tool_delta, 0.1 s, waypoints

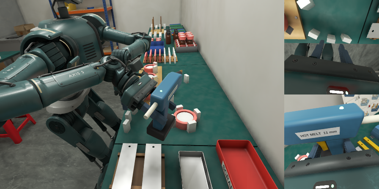R 46 289 364, 75 50 -43, -50 -1 -87, 58. L -97 409 594, -1 100 -1, -30 -1 -95, 46. Base. Camera 513, -4 52 85, 100 8 0

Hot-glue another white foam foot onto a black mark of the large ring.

R500499499500500500498 L501498536500500501500 B500500500
